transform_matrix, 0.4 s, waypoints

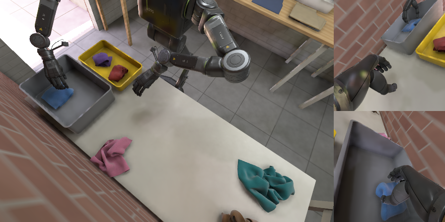R 594 -248 96, 5 8 -100, 53 84 10, 58, tips 15 11 125, 21 84 126, 4 83 125, -12 85 122, -27 86 110. L 374 139 148, 14 -6 -99, -91 38 -15, 50, tips 15 -14 124, 21 -79 125, 4 -79 125, -13 -80 122, -27 -82 110. Base. Camera 709 492 892, -38 -20 -90, -60 80 7
right matrix: -0.848 0.526 0.055 0.594 0.529 0.844 0.083 -0.248 -0.003 0.099 -0.995 0.096; gripper: 0.058; thumb: 0.015 0.011 0.125; index: 0.021 0.084 0.126; middle: 0.004 0.083 0.125; ring: -0.012 0.085 0.122; little: -0.027 0.086 0.110
left matrix: -0.385 -0.913 0.135 0.374 -0.923 0.380 -0.060 0.139 0.003 -0.148 -0.989 0.148; gripper: 0.050; thumb: 0.015 -0.014 0.124; index: 0.021 -0.079 0.125; middle: 0.004 -0.079 0.125; ring: -0.013 -0.080 0.122; little: -0.027 -0.082 0.110
base: 0.000 0.000 0.000

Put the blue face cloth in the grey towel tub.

right matrix: -0.901 0.414 0.128 0.596 0.421 0.906 0.032 -0.250 -0.103 0.082 -0.991 0.062; gripper: 0.048; thumb: 0.015 0.017 0.124; index: 0.021 0.082 0.125; middle: 0.004 0.081 0.125; ring: -0.012 0.083 0.122; little: -0.028 0.084 0.109
